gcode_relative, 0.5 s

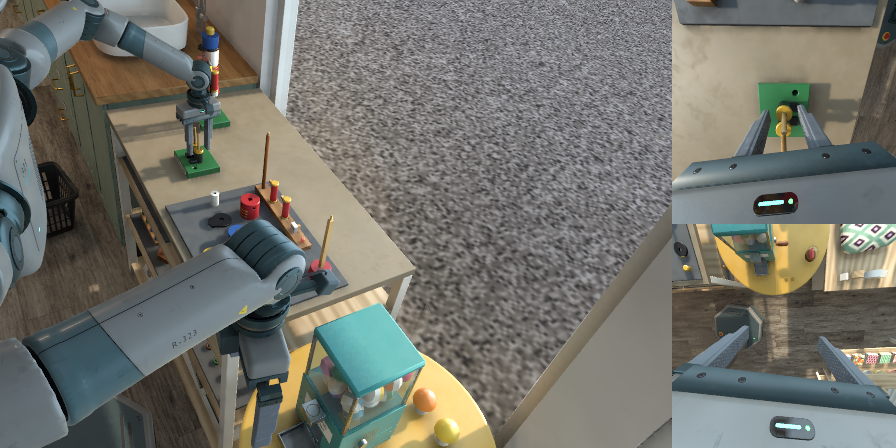R 408 -495 483, 0 0 -100, 0 -100 0, 128. L 515 616 81, 0 0 -100, -93 -36 0, 51. Base. Camera 284 -872 1168, 35 66 -67, 93 -33 16

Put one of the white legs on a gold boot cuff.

T1 G91 G1 X-0.3 Y0.0 Z0.1
T2 G91 G1 X3.8 Y-54.5 Z15.9
